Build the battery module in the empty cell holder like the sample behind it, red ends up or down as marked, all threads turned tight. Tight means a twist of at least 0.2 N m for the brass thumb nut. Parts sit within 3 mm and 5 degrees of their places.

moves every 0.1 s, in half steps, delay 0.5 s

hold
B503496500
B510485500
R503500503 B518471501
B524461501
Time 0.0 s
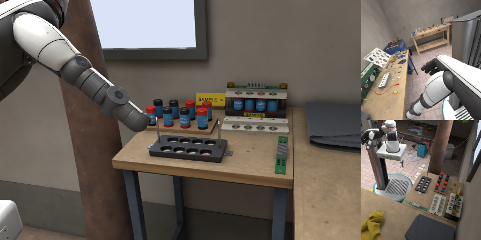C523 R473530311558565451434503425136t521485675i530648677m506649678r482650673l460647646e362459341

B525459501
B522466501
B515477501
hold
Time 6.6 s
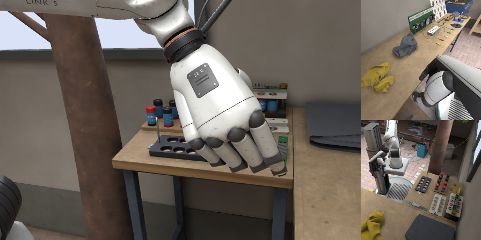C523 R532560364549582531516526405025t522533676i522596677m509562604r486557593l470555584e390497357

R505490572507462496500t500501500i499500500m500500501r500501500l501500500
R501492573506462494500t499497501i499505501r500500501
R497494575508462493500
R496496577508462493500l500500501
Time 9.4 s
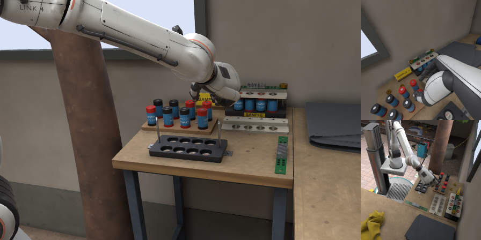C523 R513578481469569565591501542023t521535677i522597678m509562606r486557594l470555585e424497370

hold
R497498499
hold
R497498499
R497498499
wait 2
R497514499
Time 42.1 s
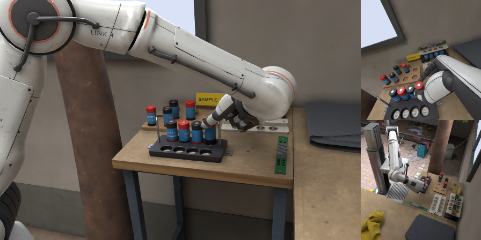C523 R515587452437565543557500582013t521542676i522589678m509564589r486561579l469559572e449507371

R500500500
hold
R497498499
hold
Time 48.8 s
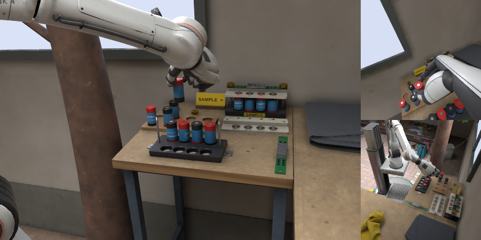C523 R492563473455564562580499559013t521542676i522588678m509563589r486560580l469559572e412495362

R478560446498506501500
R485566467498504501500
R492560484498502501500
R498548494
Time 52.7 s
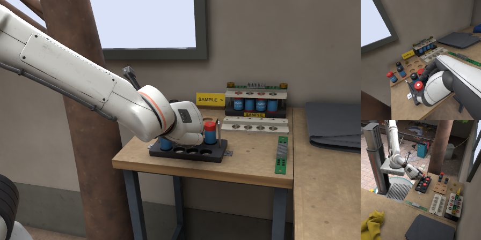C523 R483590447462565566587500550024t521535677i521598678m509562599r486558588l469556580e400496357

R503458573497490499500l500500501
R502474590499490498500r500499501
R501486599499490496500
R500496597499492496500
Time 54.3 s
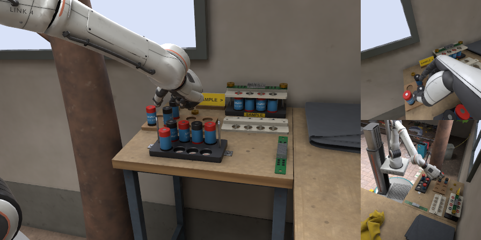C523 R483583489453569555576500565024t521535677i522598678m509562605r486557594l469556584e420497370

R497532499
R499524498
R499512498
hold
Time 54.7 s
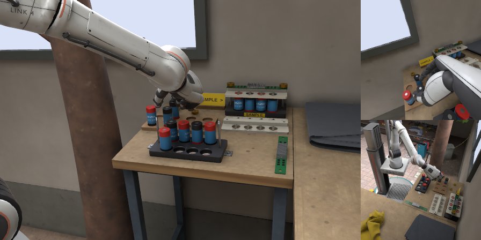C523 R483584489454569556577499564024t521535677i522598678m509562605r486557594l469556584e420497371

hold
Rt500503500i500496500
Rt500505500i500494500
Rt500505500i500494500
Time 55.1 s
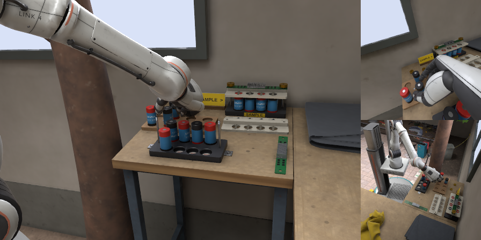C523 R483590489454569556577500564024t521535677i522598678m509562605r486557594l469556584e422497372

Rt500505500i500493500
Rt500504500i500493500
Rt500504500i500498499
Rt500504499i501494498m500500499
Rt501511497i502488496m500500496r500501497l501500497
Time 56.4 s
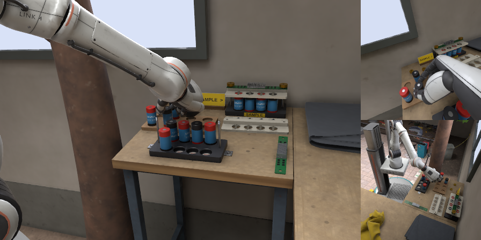C523 R483590489454569556577500564012t522542676i522589678m509562601r486557589l470556581e422497372

R512440439m500500496r499501496l500501497
R513458424
R514476415m500501497r499502498l500501498
R515488413
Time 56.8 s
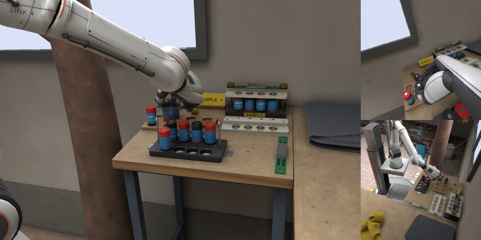C523 R483579488454569556577500564013t521542676i522589678m509562595r486558585l470558576e417496367

R515496413
R515502413
R515508413
R514526422
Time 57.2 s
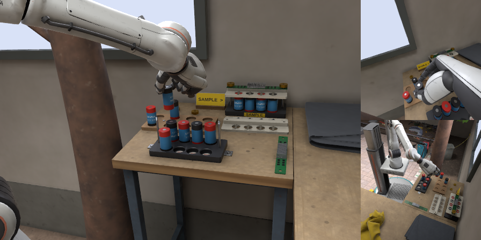C523 R486568474455569556577499564013t521542676i522589678m510563591r486559581l469559573e409495361

R511544437
R505560465
R502564487
R500556500
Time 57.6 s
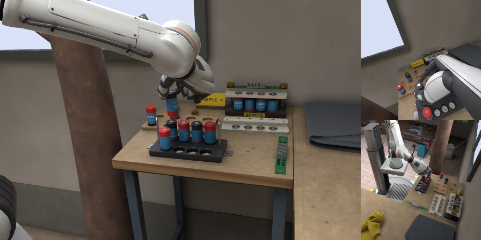C523 R490567455455569556577499563013t521542676i522589678m510563589r485560580l469560572e405495359

R500540500
R497522499
hold
hold
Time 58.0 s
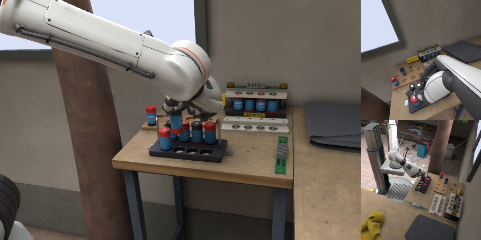C523 R492577444454569556577499564013t521542676i522589678m510563589r485560580l469560572e409495360

hold
R500498500498500501500
R501500502
R501504504496500501500
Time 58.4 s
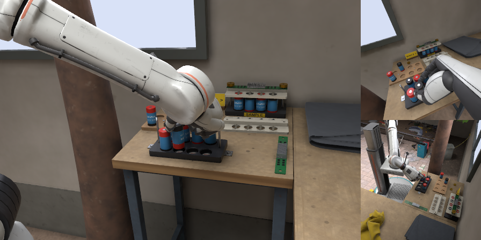C523 R492585444454569556577500564013t521542676i522589678m510563589r485560580l469560572e412495361

R501508502t503519495r500501499
R500508500
R500508500
R500506500
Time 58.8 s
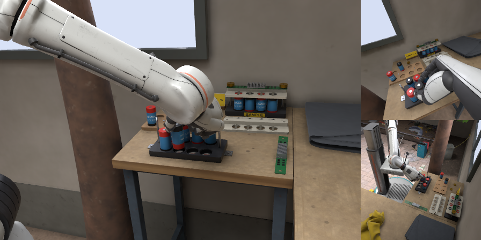C523 R492585444454569555577500564013t521542676i522589678m510563589r485560580l469560572e412495361

R497506499
R497508499
R500508500
R500506500
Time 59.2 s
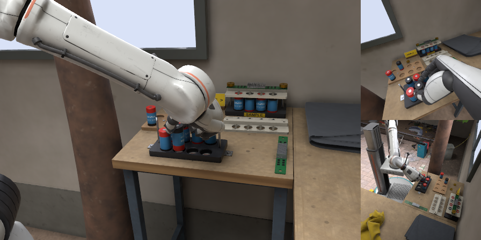C523 R493587444453570554577502564013t522542676i522589678m510563589r486561579l469560572e413496361

R498504501
R497504499
hold
hold
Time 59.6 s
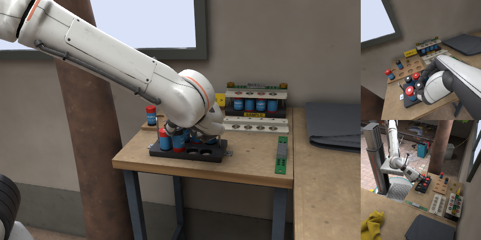C523 R493588444453570554577502564013t522542676i522589678m510563589r486561579l469560572e414496362

hold
R500500500t501510498i501491498
Rt501500500i500499500
Rt500499500i500501500
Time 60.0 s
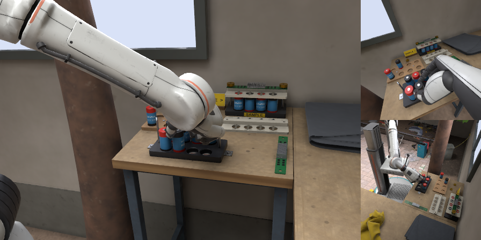C523 R493590444453570554577502564013t522542676i522589678m510563589r486561579l469560572e414496362

Rt500499500i500502500
Rt500499500i500502500
Rt500498500i500503500
Rt500494500i500506500m500500503r500498505l501498504
Rt499495500i499505500m499500509l500498504
Rt499498500m499501510r500498510l501497508
Rm500499506r500498507l500499505
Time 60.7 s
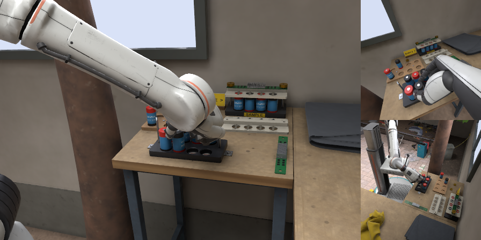C523 R493590444453570554577502564017t522539677i522592678m510563589r486561579l469560572e415496362

R498488501m500500503r500500505l501500505
R498468501m500500503r500500503l500500502
R499454515m500500503r500500503l501500502
R497452541503502501500m500500503l500500502
R495464567503504503500m500500503r500499502l501500502
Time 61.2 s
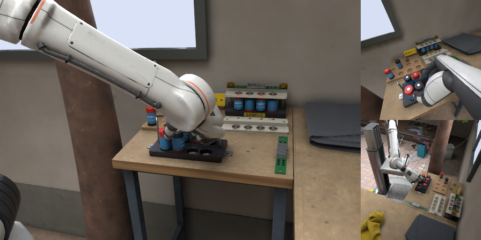C523 R493590444453570554577502564025t521535677i522597678m509564598r486558587l469557579e415496362

R493480587503504501500
R493492599504504501500m500500502l501499501
R493498601504506501500m500499502
R493500601504506501500l500499501
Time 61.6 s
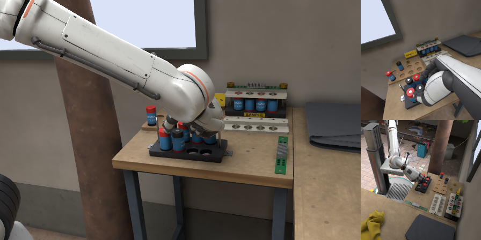C523 R493583447453570554577502564024t521535677i522597678m509563601r486558592l469557582e411495361

R492500602506506500500
R493500601506506500500
R492500597504508501500
R493504589
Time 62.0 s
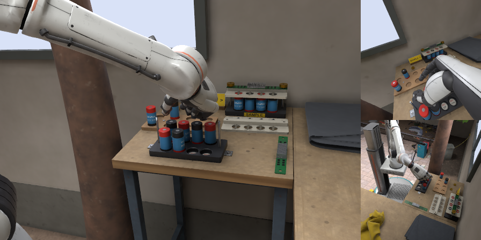C523 R491579466453568557578502562024t521535677i522597678m509563604r486557594l470556584e415496364

R494508571504506499500
R497514554
R497522530504504499500
R500520513
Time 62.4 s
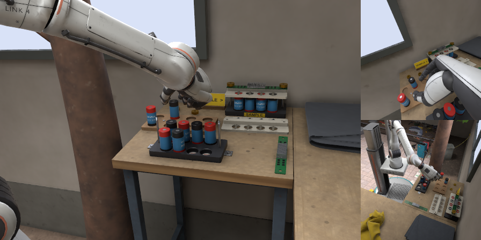C523 R489579489454566560580501560023t521535677i522597678m509562605r486557594l470555585e421497371

R499512503
hold
hold
hold
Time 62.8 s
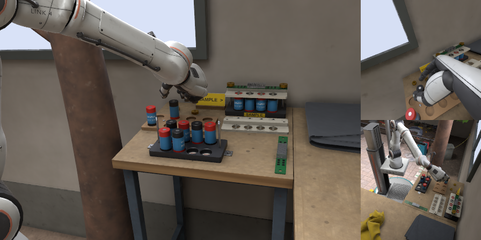C523 R488581503456565562581500558023t521535677i522597678m509562605r486557594l470555585e425499377

hold
R501512497
R501526497
R499532498
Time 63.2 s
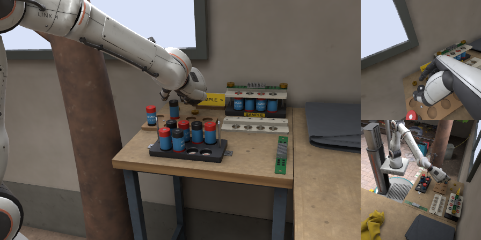C523 R488583504456564563582500557023t521535677i522597678m509562605r486557594l470555585e426499378

R499524498
R499512498
R499502498
hold
hold
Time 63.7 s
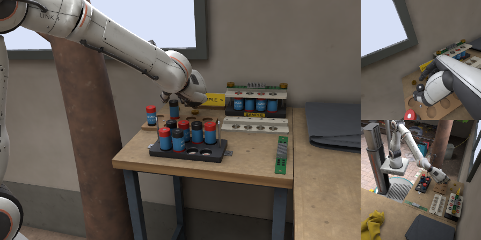C523 R488587504456564563582500557023t521535677i522597678m509562605r486557594l470555585e427500379

Rt500505500i500494500
hold
Rt500505500i500493500
Rt500505500i500493500
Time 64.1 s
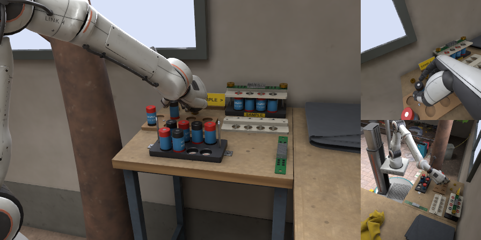C523 R488590504456564563582500557023t521535677i522597678m509562605r486557594l470555585e428500380

Rt500504500i500498499
Rt500503499i500494498
Rt501510497i502488496m500500497r500501497l501501497
Rt501517495i503481495m500499495r500500496l501501496
R497488499t502519494i503481494r500500496
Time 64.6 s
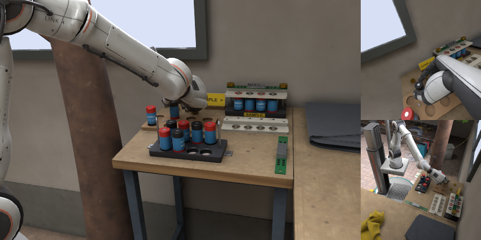C523 R488590504456564563582500557015t521540677i522592679m509562605r486557594l470555585e428500380

R497466499m500500495r500500496l501501496
R500442494500504500500t502519495m500500495r500500496
R504426480500510500500r500501496l501501497
R508422461500514500500m500500496r500501496l500501497
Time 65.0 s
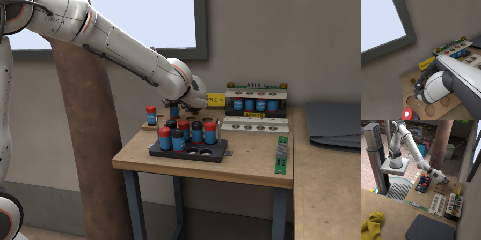C523 R488590504456564563582500557013t521541677i522589678m509562604r486557592l470556583e428500380

R513436443500516500500m500500496r500501496l500501497
R519454429500518500500
R520468420500518500500m500500496r499501496l500501497
R522480415500518500500
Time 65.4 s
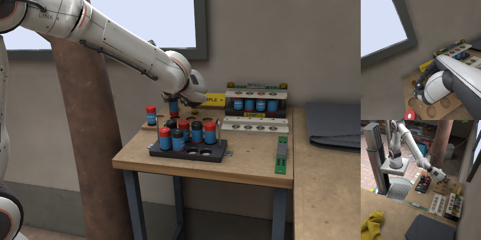C523 R488581503458564564583500555012t521542676i522589678m509562598r486557587l470557578e423498375

R522488413498518501500m500501497r499502498l500501498
R522496415498518501500
R524498412498518501500m500502498r500502499l500500499
R524502412498518501500
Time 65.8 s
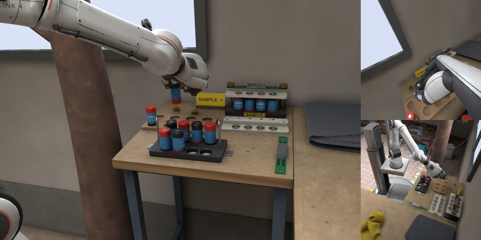C523 R492569491467564570590499543012t521542676i522589678m510562593r486558583l470558575e412496364

R522502415498518501500
R522506415498518501500
R524510414498518501500
R523522417497518499500
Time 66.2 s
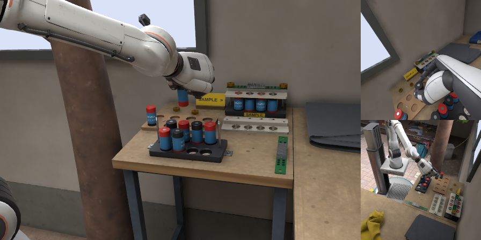C523 R498567472477564574595500530013t521542676i522589678m510563590r486560580l469560573e402496356

R519534424497518499500
R514550441498518501500
R509560463498516501500
R504560482498510501500
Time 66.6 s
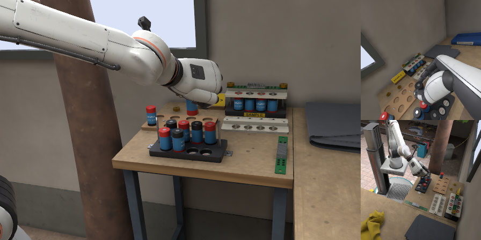C523 R504567454487564576599500516014t521542676i522589678m510564589r486560580l469559572e392497353

R501548496
R500532500
hold
R500502500
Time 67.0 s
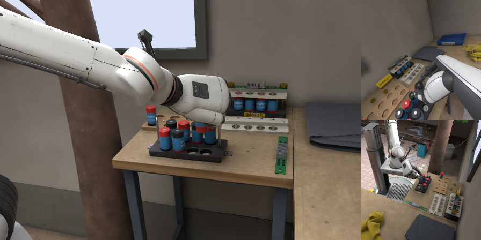C523 R509575439498564577600500503014t521542676i522589678m510564589r486560580l469559572e389497353

hold
hold
hold
hold
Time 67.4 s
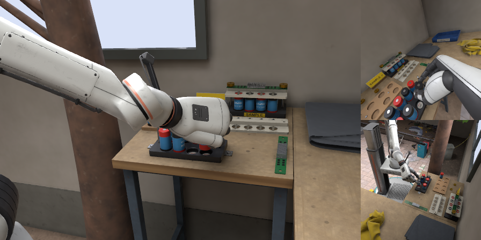C523 R510584438500564577600500500014t521542676i522589678m510564589r486560580l469559572e393497354

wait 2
R501500502
R503500503501500502500
R503502503
R500506500501500502500
R500510500
R500510500
